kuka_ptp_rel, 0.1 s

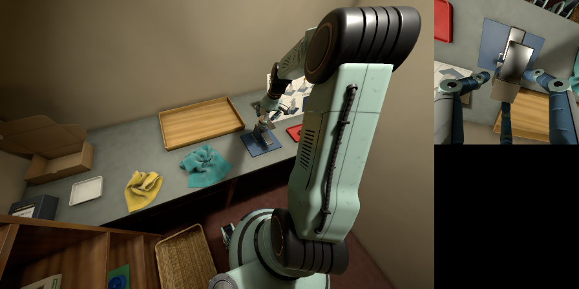R joints 24 30 96 3 49 -106, 470 -214 986, 0 0 -100, 18 98 0, 66, tips 0 -41 146, 38 18 147, -36 19 146. Torso joints 304. Base. Head -18 56. Camera 38 188 1544, 53 -17 -83, -31 -95 0

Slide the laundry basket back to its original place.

PTP_REL {A1 0.13, A2 -1.37, A3 -0.36, A4 -0.06, A5 1.73, A6 -0.02}
GRIP(90.9)
SET_thumb({thumb_x 0.0, thumb_y 1.3, thumb_z -0.1})
SET_middle({middle_x 1.0, middle_y -0.8, middle_z -0.1})
